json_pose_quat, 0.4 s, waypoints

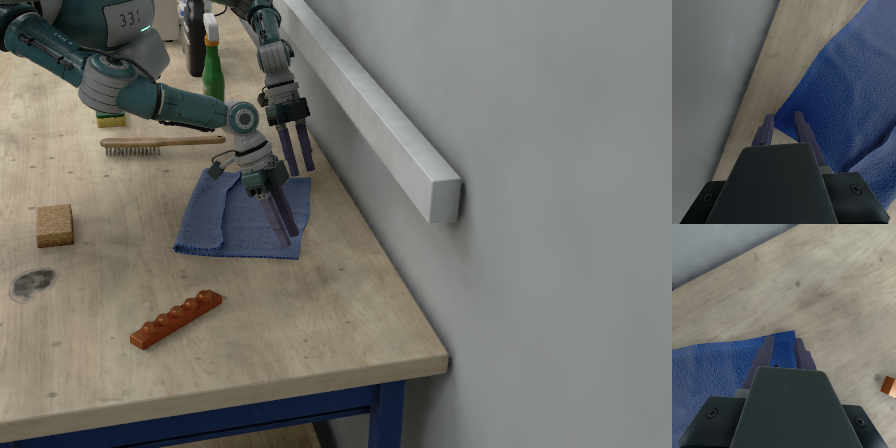R 490 -35 38, 40 7 -91, 18 -98 0, 30. L 366 215 38, 38 -14 -91, -34 -94 0, 30. Camera 1242 -1238 848, -42 77 -48, 87 49 3
{"right": {"position": [0.490, -0.035, 0.038], "rotation": [0.017, -0.974, -0.090, -0.206], "gripper": 0.030}, "left": {"position": [0.366, 0.215, 0.038], "rotation": [0.037, 0.964, -0.166, 0.206], "gripper": 0.030}}

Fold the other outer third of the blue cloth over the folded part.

{"right": {"position": [0.495, -0.027, 0.015], "gripper": 0.000}, "left": {"position": [0.370, 0.216, 0.015], "rotation": [0.036, 0.964, -0.167, 0.205], "gripper": 0.000}}
